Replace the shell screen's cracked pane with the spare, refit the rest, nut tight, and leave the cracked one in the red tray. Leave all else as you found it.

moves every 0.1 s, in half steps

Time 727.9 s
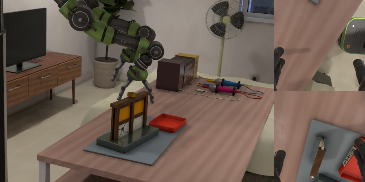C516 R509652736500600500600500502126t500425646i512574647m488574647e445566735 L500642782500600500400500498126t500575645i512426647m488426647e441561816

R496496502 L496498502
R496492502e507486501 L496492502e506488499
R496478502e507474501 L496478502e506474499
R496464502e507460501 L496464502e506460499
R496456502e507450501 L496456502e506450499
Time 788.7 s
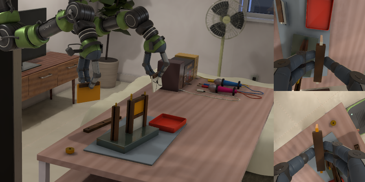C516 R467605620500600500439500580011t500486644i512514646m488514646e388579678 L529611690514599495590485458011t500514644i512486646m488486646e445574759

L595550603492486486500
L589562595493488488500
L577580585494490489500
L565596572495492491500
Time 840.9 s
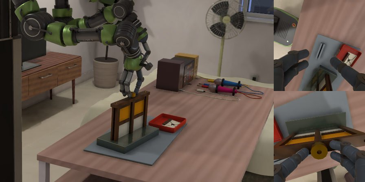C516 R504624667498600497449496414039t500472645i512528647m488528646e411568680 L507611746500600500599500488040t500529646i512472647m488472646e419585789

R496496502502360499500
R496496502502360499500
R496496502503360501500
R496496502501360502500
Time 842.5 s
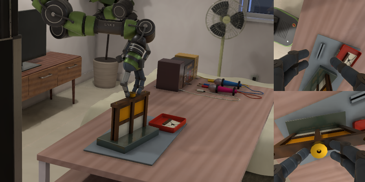C516 R504624667502600503552496585039t500472645i512528647m488528646e428556689 L507611746500600500599500488040t500529646i512472647m488472646e419585789

R496500500498360501500
R496498497498364501500
R496500497497378499500
R496500497499396498500t500504500i500496500m500497500
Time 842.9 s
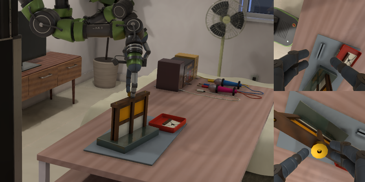C516 R504624667499600503481497598039t500472645i512528647m488528646e416566691 L507611746500600500599500488040t500529646i512472647m488472646e419585789

R497500499499426498500t500507500i500493500m500493500
R497500499499454498500t500504499i500497499m500497500
R498498501499478498500t500502500i500498500m500498500
Rt500504500i500495500m500496500
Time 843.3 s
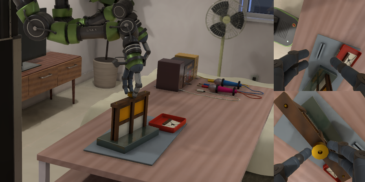C516 R504624667499600502455497589030t500477645i512523646m488523646e411570691 L507611746500600500599500488040t500529646i512472647m488472646e419585789

Ri500496501
Rt500504500i500496500
Rt500501499i500498499m500499500
Rt500507498i500494498m500496499
R496500500500514500500t500513495i500489496m500491497
R496500500500540500500t500516494i500487496m500489496
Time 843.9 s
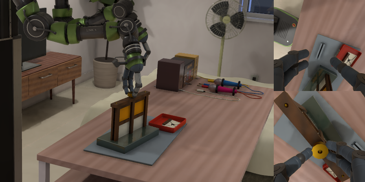C516 R504624667499600502456497590023t500480645i512520646m488519646e410570691 L507611746500600500599500488040t500529646i512472647m488472646e419585789

R496498500500574500500t500513496i500490497m500492498
R496498500501604502500t500511496m500494498
R496498500500624500500t500513496i500489497m500493498
R496498500500636500500t500515494i500488496m500491497
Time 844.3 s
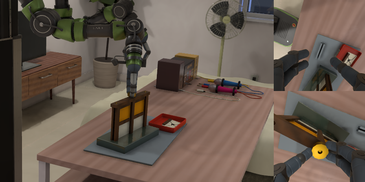C516 R504624667500600503494497600022t500480645i512520646m488518646e418565691 L507611746500600500599500488040t500529646i512472647m488472646e419585789

R494498501498640501500i500487496
R496498502499640503500
R496498502499640503500
R496498502501640502500
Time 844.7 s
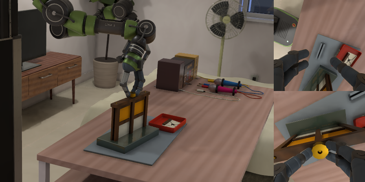C516 R503624667502600502572497569022t500480645i512520646m488518646e430553688 L507611746500600500599500488040t500529646i512472647m488472646e419585789

R496498502500640500500
R496498502500640500500
R496498502501642502500
R496498502503642501500
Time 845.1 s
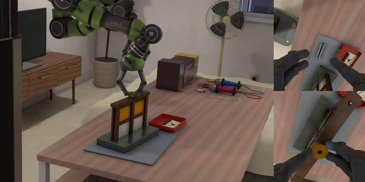C516 R503624667503600499600497499022t500480645i512519646m488517645e439540682 L507611746500600500599500488040t500529646i512472647m488472646e419585789

R496498502502642499500
R496498502502640499500
R498498501502640499500
R498498501502640499500
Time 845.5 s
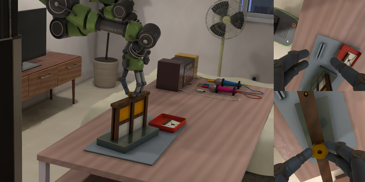C516 R503624667502600497570497429022t500480644i512519646m488517645e433546677 L507611746500600500599500488040t500529646i512472647m488472646e419585789

R498498501502642499500
R498498501501642497500
R500498500503642496500
R500498500503642496500
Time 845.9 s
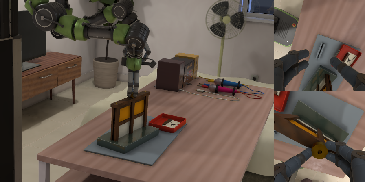C516 R503624667499600496499496400022t500480644i512519646m488518645e421560677 L507611746500600500599500488040t500529646i512472647m488472646e419585789

R500498500503642496500
R499498498501640497500
R499498498501640497500
R499498498499640498500
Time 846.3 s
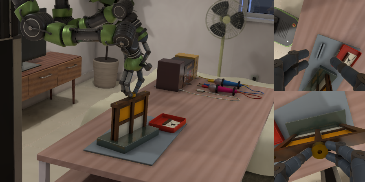C516 R504624667497600498436496423022t500480644i512519646m488518645e410569681 L507611746500600500599500488040t500529646i512472647m488472646e419585789

R499498498498632496500
R499498498498616496500
R499498498498590496500t500508498i500494498m500496499
R499498498498560496500t500499500i500499500m500499500
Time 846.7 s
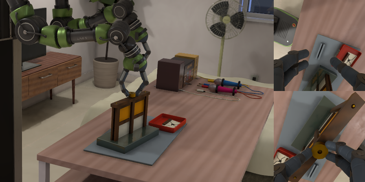C516 R504624667496600500401496490022t500480645i512519646m488518646e404574685 L507611746500600500599500488040t500529646i512472647m488472646e419585789

R497498499499534498500t500498500i500501500m500501500
Rt500497500i500502500m500503500
Rt500497500i500504500m500504500
Rt500495500i500506500m500507500
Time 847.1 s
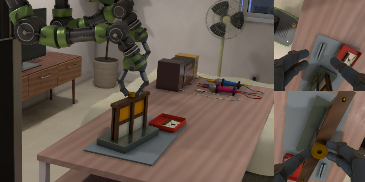C516 R504624667497600500400497505027t500477645i512521646m488520646e403574686 L507611746500600500599500488040t500529646i512472647m488472646e419585789

hold
R497498499i500504500m500505500
R497498499500496500500
R497498499500474500500
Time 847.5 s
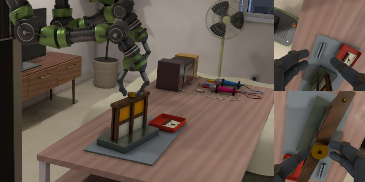C516 R504624667497600500400497504038t500472645i512527647m488527646e403574686 L507611746500600500599500488040t500529646i512472647m488472646e419585789

R498498501500444500500t500499501m500501501
R496498502500408500500
R496496502500382500500
R498496501502366499500
